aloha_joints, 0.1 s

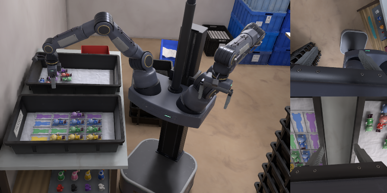R joints 10 35 -54 80 19 61 -13, 384 -568 161, 0 0 -100, -75 -66 0, 81. L joints -17 -13 -11 103 -22 91 6, 301 301 375, 0 0 -100, 0 -100 0, 110. Torso joints 518. Base. Camera 1458 532 1184, -73 -35 -59, -50 86 9
[-0.298, -0.221, -0.193, 1.802, -0.389, 1.596, 0.109, 1.00, 0.177, 0.616, -0.947, 1.395, 0.328, 1.071, -0.225, 0.73, 0.518, 0.000, 0.000, 0.000]

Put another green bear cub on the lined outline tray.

[-0.298, -0.220, -0.192, 1.802, -0.390, 1.596, 0.109, 1.00, 0.257, 0.656, -1.018, 1.332, 0.423, 1.114, 0.067, 0.73, 0.518, 0.000, 0.000, 0.000]
